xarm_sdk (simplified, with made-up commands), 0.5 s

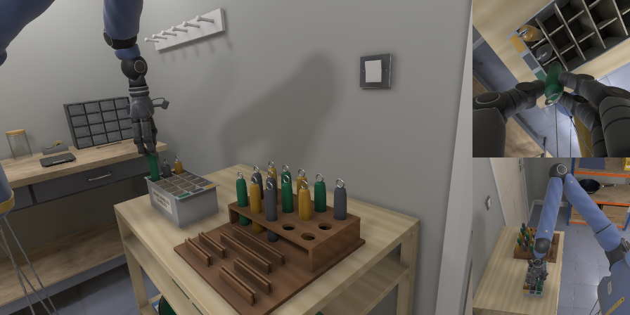R 550 -211 210, 4 5 -100, -73 -68 -6, 14, tips 0 -18 176, 15 19 177, -15 19 178. Base. Camera 67 -1084 432, 68 67 -28, 68 -73 -10
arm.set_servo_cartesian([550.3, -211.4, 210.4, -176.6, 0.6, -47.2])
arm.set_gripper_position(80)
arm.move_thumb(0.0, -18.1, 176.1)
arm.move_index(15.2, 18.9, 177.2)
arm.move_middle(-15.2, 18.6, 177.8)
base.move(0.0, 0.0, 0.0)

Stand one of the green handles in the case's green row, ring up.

arm.set_servo_cartesian([550.3, -210.6, 144.9, -176.4, 0.4, -47.2])
arm.set_gripper_position(2)
arm.move_thumb(0.0, -3.3, 170.1)
arm.move_index(15.2, 8.4, 173.8)
arm.move_middle(-15.2, 6.3, 173.5)
